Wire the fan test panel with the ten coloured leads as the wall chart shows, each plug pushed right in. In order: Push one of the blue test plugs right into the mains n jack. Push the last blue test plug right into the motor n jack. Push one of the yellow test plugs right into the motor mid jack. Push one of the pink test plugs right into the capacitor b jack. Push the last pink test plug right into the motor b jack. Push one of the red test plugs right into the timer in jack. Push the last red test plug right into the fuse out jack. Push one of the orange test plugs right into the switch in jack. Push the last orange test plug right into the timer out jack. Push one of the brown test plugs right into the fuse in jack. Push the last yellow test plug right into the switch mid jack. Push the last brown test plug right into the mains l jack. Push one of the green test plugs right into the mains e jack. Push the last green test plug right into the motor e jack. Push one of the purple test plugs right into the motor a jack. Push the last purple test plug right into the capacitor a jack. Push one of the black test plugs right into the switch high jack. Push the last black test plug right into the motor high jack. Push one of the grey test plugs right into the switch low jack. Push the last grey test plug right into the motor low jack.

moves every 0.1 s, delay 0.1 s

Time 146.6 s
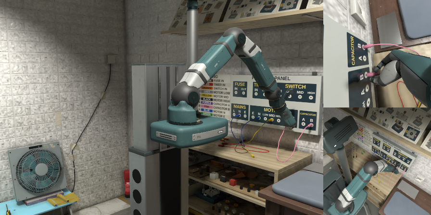C507 R669569625544541579530577443008t515530625i515563626m507543572e578466570

R495501496500495490500
R497501497500497493500
hold
hold
Rt500502500i500498500
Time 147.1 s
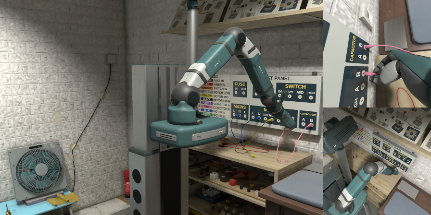C507 R667570623543536583546571446007t515531625i515563626m507543574e578465570

Rt500506500i501495500
Ri501495500
R500500501t500506500i501494500
Rt500505500i500494500
Rt500505500i500494500
Rt501504498i501495498
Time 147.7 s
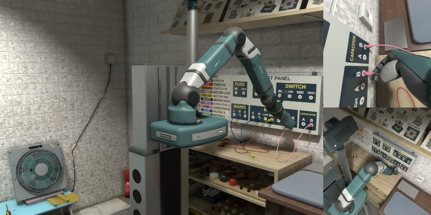C507 R667570624543536583545571446000t515537625i516557626m507543574e578465570

Rt501514495i502486495m500500498
Rt502522492i504479491m500500497
Rt502523492i504478491m500500497
R501499500t502523491i504477490m500500497
R502499501t503523491m500500497
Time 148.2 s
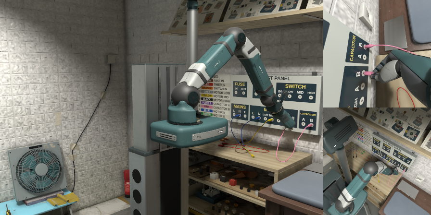C507 R667570624543536583545571446000t515539625i516554626m507543571e578465570

R503499502i504476490m500500497
R505498504m500500497
R506498505
R508498507i504476489m500500497
R510498509
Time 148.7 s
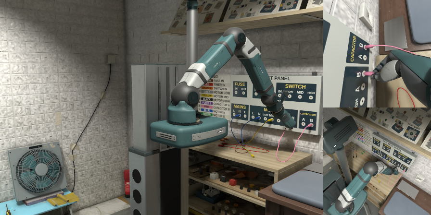C507 R667570624543536583545571445000t514540625i516555626m507543567e579466570

R511498510500499499500
R510499509m500501498
hold
hold
R505499505501500499500i504478490m500501499
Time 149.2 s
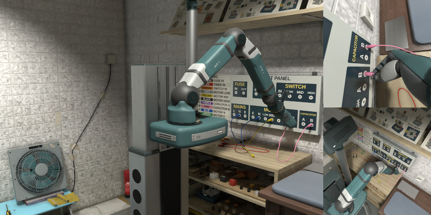C507 R668570624543537583545571445000t512539625i516553626m507544563e579467570

R501500502t505515494i503486494m500500502
R500500502t503501498i500500498m500499504
R501499501t502498499i499504499m500497509
R499494494500501499500t502488500i498513500m500499508
R496491485500502500500t501487500i498514500
